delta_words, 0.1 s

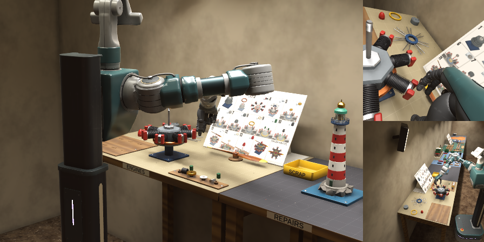R 80 513 2108, -13 99 1, 14 1 99, 44, tips 15 16 125, 29 74 125, 6 77 125, -10 40 66, -22 39 59. Base. Camera 1433, 0 22 98, 100 0 0

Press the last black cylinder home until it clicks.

R up 44 away 28 cw 2 close 1t500500500i502499500m500501500r500500500l500500500
